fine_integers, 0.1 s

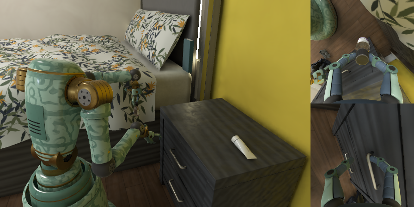R 414 -237 519, 65 -28 -71, 40 -68 62, 27, tips 0 -20 96, 0 18 96. L 527 -43 642, -1 0 -100, 100 7 -1, 16, tips 0 14 95, 0 -13 95. Camera -406 -654 1180, 80 42 -44, 46 -89 0
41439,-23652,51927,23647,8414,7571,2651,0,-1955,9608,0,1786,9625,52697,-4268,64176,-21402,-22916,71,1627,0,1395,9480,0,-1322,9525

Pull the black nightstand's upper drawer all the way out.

40482,-26057,50904,23251,8873,5515,2889,0,-2063,9618,0,1989,9648,52704,-4247,64194,-21403,-22918,74,148,0,-1484,7578,0,2474,6126
